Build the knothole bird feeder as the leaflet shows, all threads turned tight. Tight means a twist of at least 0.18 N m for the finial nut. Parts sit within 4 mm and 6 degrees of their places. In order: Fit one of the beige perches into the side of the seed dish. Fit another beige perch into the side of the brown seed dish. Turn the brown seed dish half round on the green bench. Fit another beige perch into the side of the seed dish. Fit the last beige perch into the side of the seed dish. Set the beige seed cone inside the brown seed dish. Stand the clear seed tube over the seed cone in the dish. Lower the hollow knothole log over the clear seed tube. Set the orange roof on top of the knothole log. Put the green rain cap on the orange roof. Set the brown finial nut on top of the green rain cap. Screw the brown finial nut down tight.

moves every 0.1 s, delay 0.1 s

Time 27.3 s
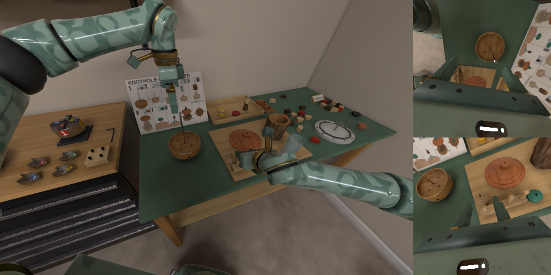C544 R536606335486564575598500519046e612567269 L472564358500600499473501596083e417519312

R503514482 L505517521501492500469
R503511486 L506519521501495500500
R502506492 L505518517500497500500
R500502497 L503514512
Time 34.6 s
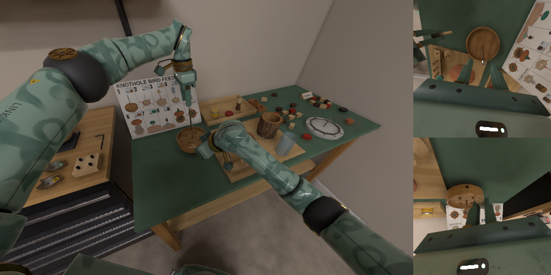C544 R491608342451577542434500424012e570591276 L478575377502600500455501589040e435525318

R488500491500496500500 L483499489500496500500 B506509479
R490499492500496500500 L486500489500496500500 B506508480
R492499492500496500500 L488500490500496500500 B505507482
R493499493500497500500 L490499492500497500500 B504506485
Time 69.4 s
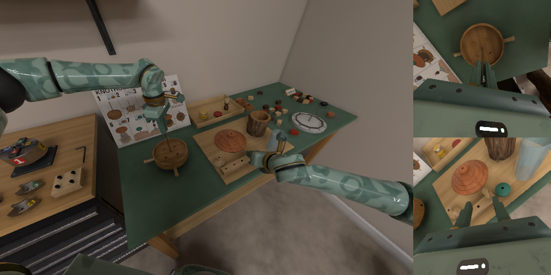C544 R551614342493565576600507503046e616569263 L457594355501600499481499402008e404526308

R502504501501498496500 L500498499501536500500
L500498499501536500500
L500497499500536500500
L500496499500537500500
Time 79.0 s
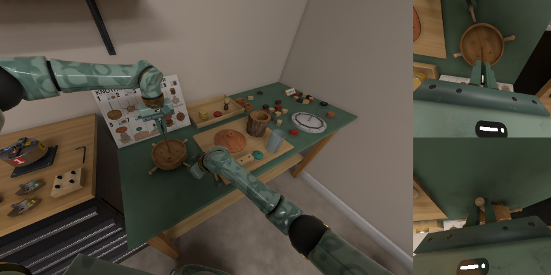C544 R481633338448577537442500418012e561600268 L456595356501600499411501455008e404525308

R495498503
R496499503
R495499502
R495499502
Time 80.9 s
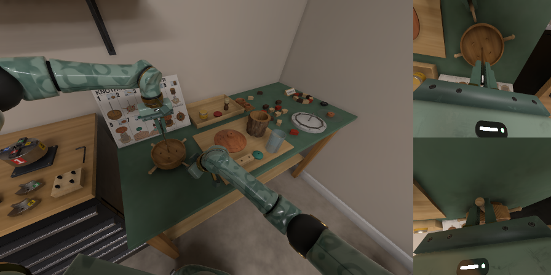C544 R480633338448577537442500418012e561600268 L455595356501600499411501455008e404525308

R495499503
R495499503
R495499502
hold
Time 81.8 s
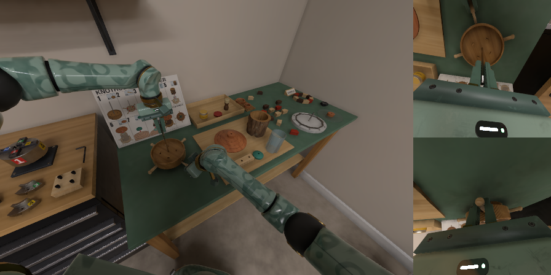C544 R480633338448577537442500418012e560600268 L455595357502600499411501455008e404525308

hold
L499501499
hold
hold
R497499503
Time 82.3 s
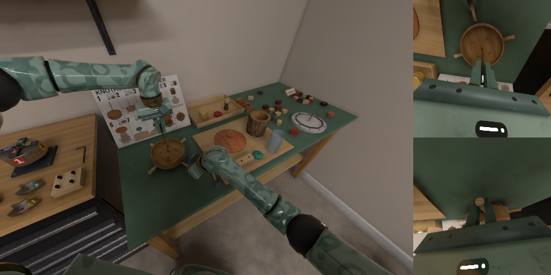C544 R480633338448577537442500418012e561600268 L454595357501600499411501455008e403525308

R495499507
R494499507
R494500505
R495500502
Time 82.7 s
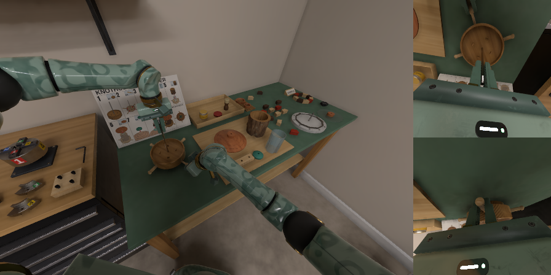C544 R479633340448577537442500418012e559599270 L454595357501600499411501455008e404525308

hold
hold
R501500497 L500502499
R505500494 L499502500
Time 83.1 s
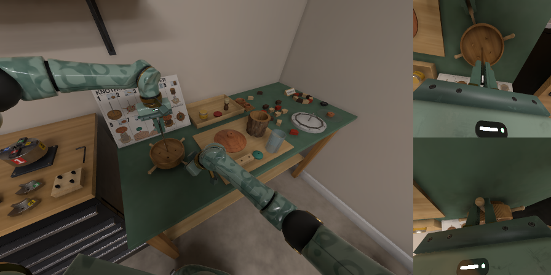C544 R479633340448577537442500418012e558599270 L454595357501600499411500455008e403525308

R506500495
L499501499
R500500499 Le500497500
hold
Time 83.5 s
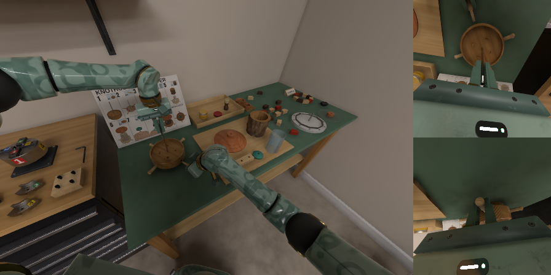C544 R480633339448577537442500418012e560600269 L453595357501600499411501455008e403525308

hold
R500499500
hold
R497501500
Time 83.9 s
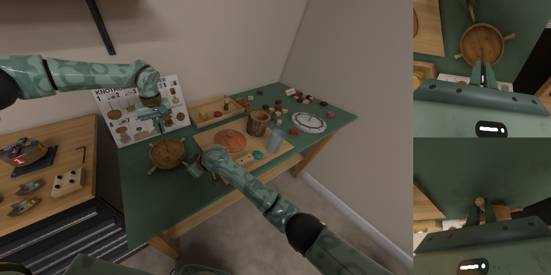C544 R480633339448577537442500418012e560600269 L453595357501600499411501455008e403524308

R494503501
R493502502
R494500503
R495500503
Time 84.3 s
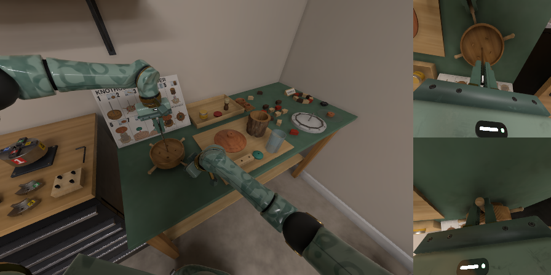C544 R478634340448577537442500418012e558599269 L453595357501600499411501455008e403524308

R495500502
hold
R496500501
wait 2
R501500497 L500502499
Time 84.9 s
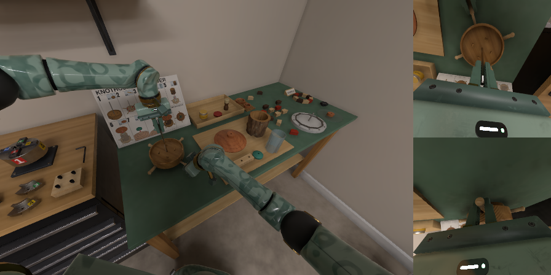C544 R477634340448577537442500418012e557599270 L453595357501600499411500455008e403524308

R505500495 L499502500
R506500495
L499501499
hold
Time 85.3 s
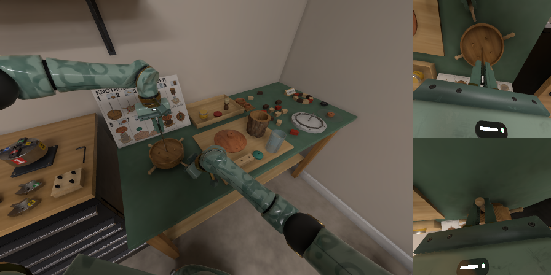C544 R479634339448577537442500418012e559600269 L453595357501600499411501455008e403524308

hold
hold
R498496501
R495494502
R494495503
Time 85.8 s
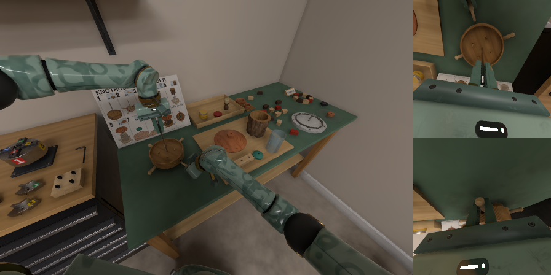C544 R479633339448577537442500418012e559600269 L453595357501600499411501455008e403524307

R494497502
R494498503
R495499503
hold
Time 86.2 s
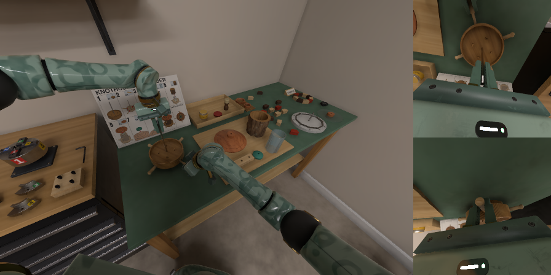C544 R477632340448577537442500418012e557598270 L452595357501600499411501455008e403524307

hold
hold
R501500497 L500502499
R505500494 L499502499
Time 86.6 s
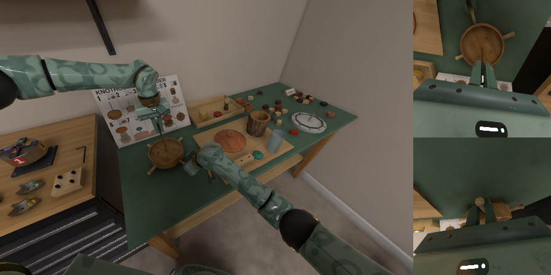C544 R476632340448577537442500418012e557598271 L452595357501600499411501455008e403524307

R507500495 L499501499
L499501499
hold
hold
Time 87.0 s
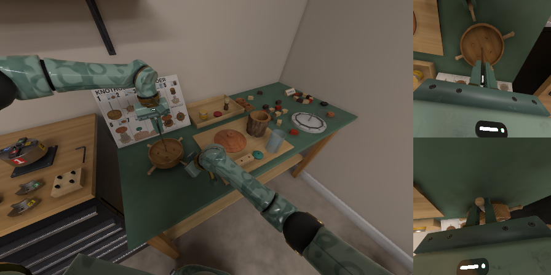C544 R478632339448577537442500418012e559599269 L452595357501600499411501455008e403524307

hold
R500503495
R500505490
R500505490
R499503493
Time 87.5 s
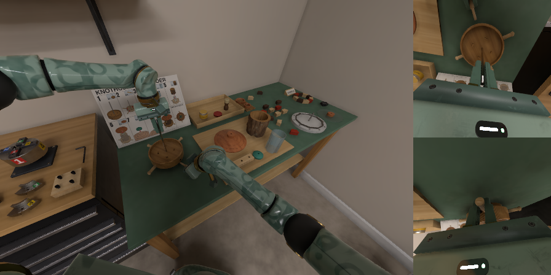C544 R478633337448577537442500418012e559600268 L452595357501600499411501455008e402524307

R499502495
hold
hold
hold
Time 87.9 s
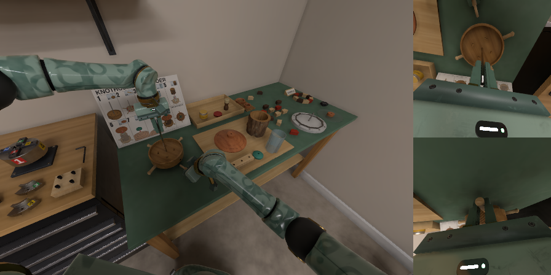C544 R478634335448577537442500418012e560601267 L452595357501600499411501455008e402524307

hold
R503499504501497500500
R505499508501493500500
R506500508500492500500
R505500505500494500500
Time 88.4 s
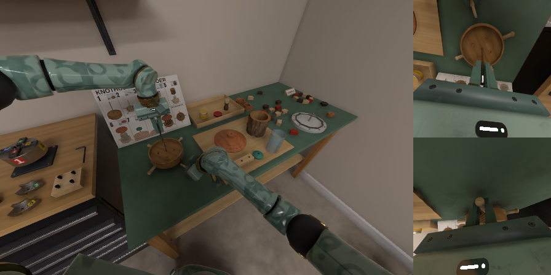C544 R479634337445577534448501415012e561600268 L452595357501600499411501455008e402524307

hold
R500499501500499500500
hold
hold
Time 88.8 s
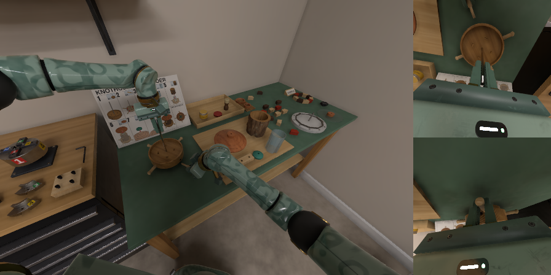C544 R480634338444577532451500413012e562599270 L452595357501600499411501455008e402524307

hold
R501499505500499500500
R501498510500498500500
R500497511500498500500
R498498509500498500500
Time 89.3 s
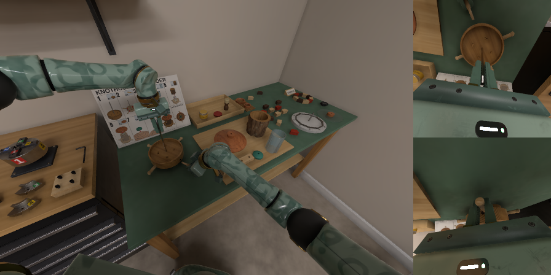C544 R481634341443577531453500412012e561597272 L452595357501600499411501455008e402524307

R495499506
R493499504
R493500503
R493499503
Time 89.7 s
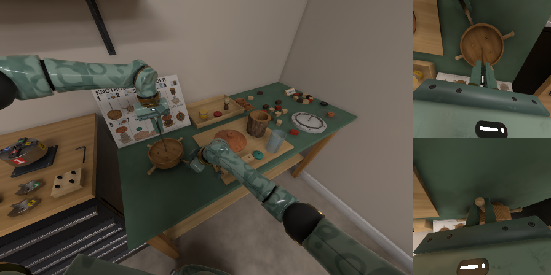C544 R479633344443577530454500411012e558595274 L452595357501600499411501455008e402524307

hold
hold
hold
R502499498 L500501499
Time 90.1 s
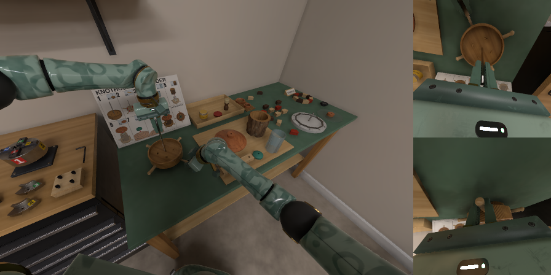C544 R478634344444577530454501411012e557595274 L451595357501600499411501455008e402524307

R506499495 L499501499
R507500496
hold
R500500499
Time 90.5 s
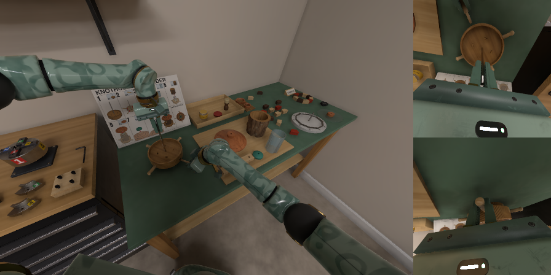C544 R480633343443576530454500411012e560596273 L451595357501600499411501455008e402524307

hold
hold
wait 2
R496501501
R493501502
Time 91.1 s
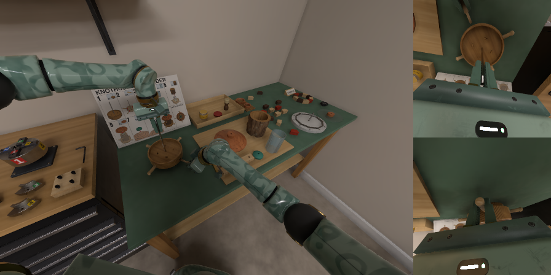C544 R479634343443577530454500411012e559596273 L451595357501600499411501455008e402524307

R491500503
R492500503
hold
R497499500
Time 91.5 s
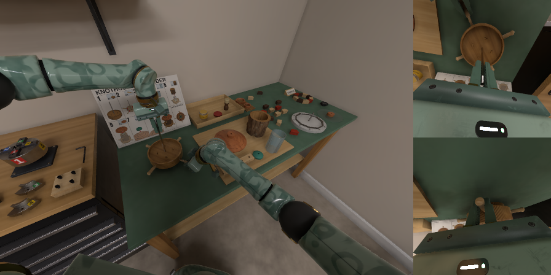C544 R477634344443577530454500411012e556595274 L451595357501600499411501455008e402524307

hold
hold
R493499502
R487499505
R485499506
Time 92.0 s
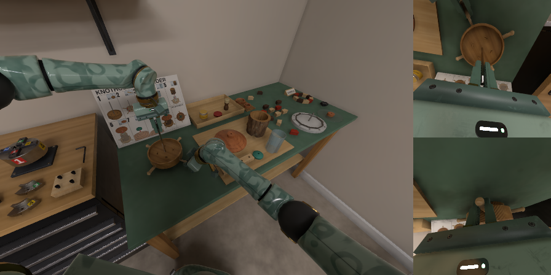C544 R476634345443577530454500411012e555594274 L451595357501600499411501455008e402524307

R487499505
R492499503
hold
hold
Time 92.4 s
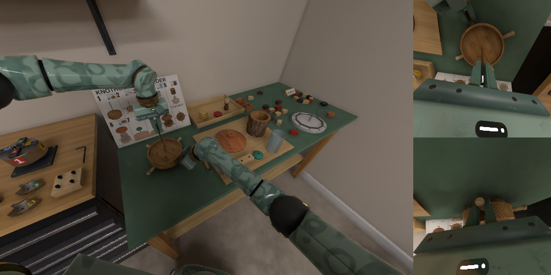C544 R471634347443577530454500411012e550591276 L451595357501600499411501455008e402524307

R499499500500500500522 L501503500500500499533
hold
hold
R501500500 L500500499500500500500
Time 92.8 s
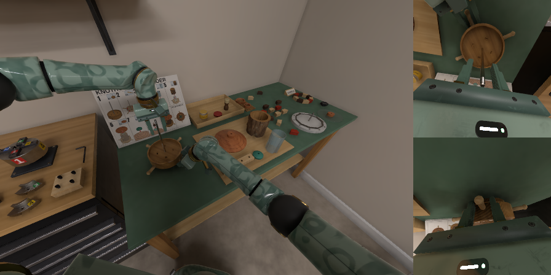C544 R471634347443577530454500411034e550591276 L451596357501600499411501455041e402525307

hold
hold
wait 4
R501500500
hold
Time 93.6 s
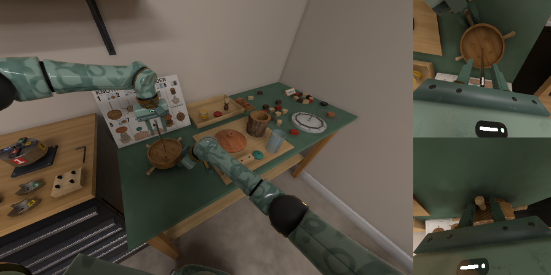C544 R471634347443577530454500411034e550591276 L451596357501600499411501455041e402525307

hold
hold
R504487497 L500488500
R509475495502498499500 L500475500
